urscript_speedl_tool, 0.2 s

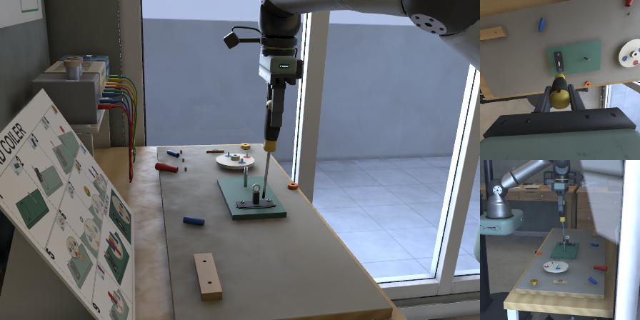R 73 214 880, 0 100 0, -14 0 99, 32. Base. Camera 429, 1 32 95, 100 -3 0

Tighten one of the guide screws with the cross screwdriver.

speedl(in_tool([-0.003, -0.004, -0.003, 0.00, -0.01, -2.07]), a=5)
rq_move(203)
set_base([0.000, 0.000, 0.00])
